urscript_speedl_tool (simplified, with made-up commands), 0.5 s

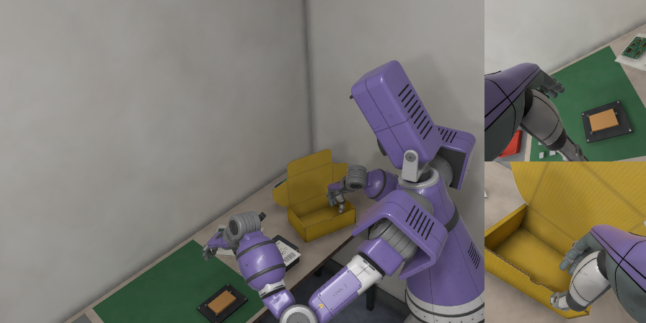R 220 1161 1384, 0 100 0, -42 0 91, 37, tips 15 20 124, 21 71 126, 4 72 125, -12 72 122. L -177 1009 1002, 0 100 0, 82 0 -57, 96, tips 15 12 123, 21 -106 124, 4 -106 125, -13 -107 122. Base. Camera 1291, -7 55 83, 99 13 0

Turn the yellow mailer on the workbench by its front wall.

right: speedl(in_tool([-0.014, 0.000, 0.013, 0.00, -0.01, 0.05]), a=5)
right: rq_move(167)
right: set_thumb([0.000, 0.000, 0.001])
right: set_index([0.000, 0.004, 0.001])
right: set_middle([0.000, 0.000, 0.000])
right: set_ring([0.000, -0.004, 0.000])
left: speedl(in_tool([0.000, 0.000, 0.000, 0.00, 0.00, 0.00]), a=5)
left: rq_move(0)
left: set_thumb([0.000, 0.000, 0.000])
left: set_index([0.000, 0.000, 0.000])
left: set_middle([0.000, 0.000, 0.000])
left: set_ring([0.000, 0.000, 0.000])
set_base([0.000, 0.000, 0.000])
